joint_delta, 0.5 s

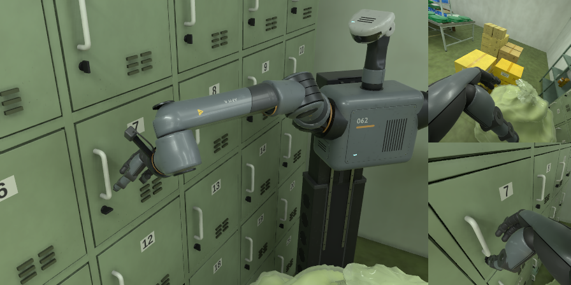R joints 116 48 121 52 -8 86 -32, 326 -763 1287, -25 -69 -68, -94 33 1, 41, tips 17 18 124, 26 76 124, 6 75 125, -13 40 67. L joints 62 70 -17 109 -78 77 -111, 458 57 1385, -17 -73 -67, -99 10 14, 96, tips 17 13 122, 29 -106 124, 6 -107 125, -18 -107 121. Torso joints 735. Camera 1160 -726 1731, -89 18 -41, 21 98 -2

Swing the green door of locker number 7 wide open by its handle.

R478532495457512505487486t500509500i499491501m500493500r500500500 L501500499500499500501500
